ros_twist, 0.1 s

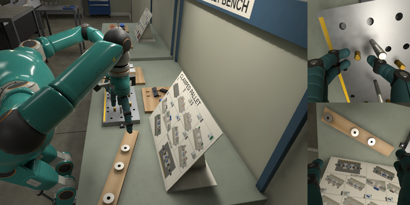R 361 -409 260, 0 0 -100, 0 100 0, 126, tips 0 -75 146, 12 74 147, -12 74 147. L 445 83 57, 0 1 -100, 90 -43 0, 30, tips 0 24 146, 12 -23 147, -12 -23 147. Base. Camera 235 -921 663, 35 75 -56, 92 -40 3

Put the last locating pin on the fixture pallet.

right_twist: {linear: {x: 0.000, y: 0.000, z: 0.000}, angular: {x: 0.00, y: 0.00, z: 0.00}}
right_gripper: {position: 0.126}
right_thumb: {thumb_x: 0.000, thumb_y: 0.000, thumb_z: 0.000}
right_index: {index_x: 0.000, index_y: 0.000, index_z: 0.000}
right_middle: {middle_x: 0.000, middle_y: 0.000, middle_z: 0.000}
left_twist: {linear: {x: 0.015, y: 0.100, z: 0.198}, angular: {x: -0.01, y: 0.00, z: 0.52}}
left_gripper: {position: 0.030}
left_thumb: {thumb_x: 0.000, thumb_y: 0.000, thumb_z: 0.000}
left_index: {index_x: 0.000, index_y: 0.000, index_z: 0.000}
left_middle: {middle_x: 0.000, middle_y: 0.000, middle_z: 0.000}
cmd_vel: {linear: {x: 0.000, y: 0.000}, angular: {z: 0.00}}
